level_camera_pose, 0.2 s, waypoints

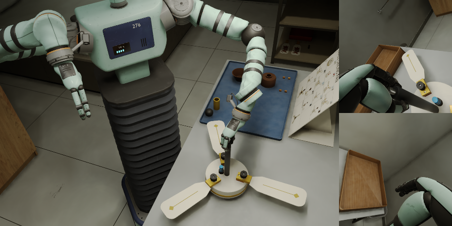R -280 527 639, 0 100 0, 38 0 -93, 81, tips 13 -10 103, 18 89 104, 3 90 105. L 133 898 790, 1 100 1, 66 -2 75, 21, tips 13 -23 105, 18 -57 106, 3 -56 105. Base. Camera 1938, -6 67 74, 100 10 0
R430632410500600500538500407081t500500500i500500500m500500500 L533725447501600501566498575021t500500500i500500500m500500500 B500500500

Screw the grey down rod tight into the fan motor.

L533724447501600500538500593003t500495500i500503500m500504500
